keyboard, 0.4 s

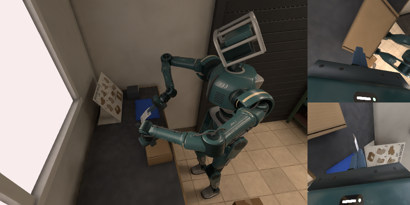R -79 755 825, -75 65 -12, -64 -76 -10, 0. L -60 773 554, 6 96 26, 86 -18 47, 0. Base. Camera 944, -4 64 77, 100 6 0

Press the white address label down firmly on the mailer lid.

R> d29 f9 s89 L> a16 f6 w25 k3 e9 j1
